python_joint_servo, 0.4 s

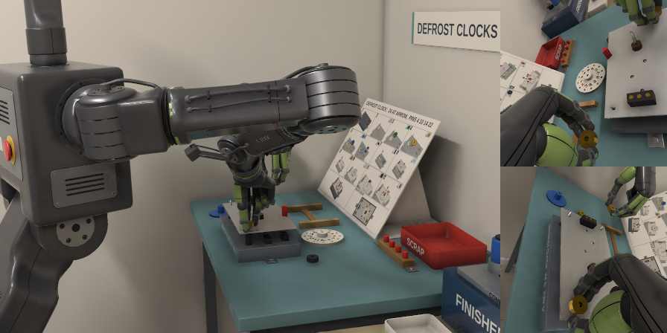R joints 98 37 -116 127 -136 49 -111, 396 -44 81, 0 0 -100, 75 66 0, 24, tips 15 25 125, 23 65 126, 6 64 125, -10 40 66, -22 39 59. L joints 64 24 -46 60 85 -84 -59, 587 136 102, 0 0 -100, -13 99 0, 17, tips 15 -29 124, 23 -61 126, 6 -61 125, -10 -42 56, -22 -42 51. Torso joints 440. Base. Camera -305 -1091 514, 54 80 -24, 82 -57 -3
right.servo_j([1.706, 0.648, -2.032, 2.215, -2.367, 0.853, -1.940])
right.gripper.move(0.024)
right.move_thumb(0.015, 0.025, 0.125)
right.move_index(0.023, 0.065, 0.126)
right.move_middle(0.006, 0.064, 0.125)
right.move_ring(-0.010, 0.040, 0.066)
right.move_little(-0.022, 0.039, 0.059)
left.servo_j([1.125, 0.422, -0.808, 1.043, 1.480, -1.465, -1.024])
left.gripper.move(0.017)
left.move_thumb(0.015, -0.029, 0.124)
left.move_index(0.023, -0.061, 0.126)
left.move_middle(0.006, -0.061, 0.125)
left.move_ring(-0.010, -0.042, 0.056)
left.move_little(-0.022, -0.042, 0.051)
torso.move(0.440)
base.move(0.000, 0.000, 0.000)

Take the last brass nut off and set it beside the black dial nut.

right.servo_j([1.715, 0.652, -2.040, 2.210, -2.352, 0.823, -1.979])
right.gripper.move(0.020)
right.move_thumb(0.015, 0.024, 0.125)
right.move_index(0.024, 0.062, 0.126)
right.move_middle(0.006, 0.056, 0.125)
right.move_little(-0.021, 0.039, 0.059)
left.servo_j([1.144, 0.313, -0.811, 0.755, 1.449, -1.387, -1.201])
left.gripper.move(0.002)
left.move_thumb(0.016, -0.044, 0.119)
left.move_index(0.022, -0.050, 0.122)
left.move_middle(0.006, -0.054, 0.122)
left.move_ring(-0.011, -0.042, 0.056)
